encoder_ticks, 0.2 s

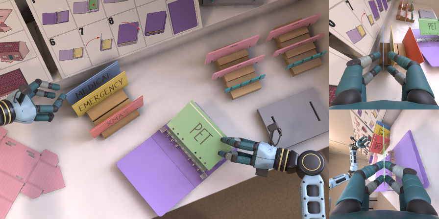R joints 17 24 -15 69 106 -77 63, 497 -115 76, 13 97 -21, 34 -24 -91, 0, tips 19 -6 130, 19 6 130, -19 6 130, -19 -5 130. L joints 12 34 13 86 78 -77 32, 553 341 139, 54 -61 -58, -73 -68 4, 13, tips 19 15 131, 19 -15 131, -19 -15 131, -19 15 131. Torso joints 717. Base. Camera 241 18 1310, 26 3 -96, 14 -99 1
2238,2316,1883,2838,3251,1174,2764,0,19,-6,130,19,6,130,-19,6,130,-19,-5,130,2183,2432,2192,3025,2935,1170,2411,13,19,15,131,19,-15,131,-19,-15,131,-19,15,131,717,0,0,2048

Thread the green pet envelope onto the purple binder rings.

2229,2315,1886,2840,3253,1182,2773,0,19,15,117,19,-26,107,-19,-27,105,-19,26,107,2182,2428,2187,3023,2925,1180,2412,14,19,15,131,19,-15,131,-19,-14,131,-19,16,130,717,0,0,2048
